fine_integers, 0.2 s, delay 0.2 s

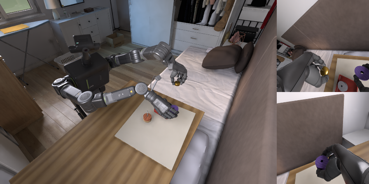R 765 125 164, 37 63 -68, 89 -46 5, 40, tips 15 18 124, 21 73 125, 4 74 125, -13 69 121, -28 70 109. L 706 224 268, 0 0 -100, -61 -80 0, 26, tips 16 -25 124, 21 -66 125, 4 -66 125, -12 -61 122, -28 -63 109. Base. Camera 995 -364 779, -53 51 -68, 72 70 -4
76545,12458,16434,-21892,-13673,-9941,4039,1505,1800,12416,2081,7270,12523,351,7407,12506,-1290,6865,12118,-2779,6955,10936,70642,22431,26773,-29761,10056,4,2588,1552,-2517,12420,2126,-6637,12536,423,-6573,12455,-1240,-6097,12180,-2799,-6306,10919,0,0,0

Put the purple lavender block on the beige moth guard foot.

68236,8388,17798,-22364,-13149,-10061,2547,1623,3245,12226,2096,6394,12344,376,6925,12397,-1275,6762,12088,-2774,6939,10935,70633,22379,26804,-29756,10051,0,1106,1652,-4217,12020,2007,-5391,12173,423,-6173,12355,-1241,-6091,12182,-2793,-6302,10921,-4,-3,-1
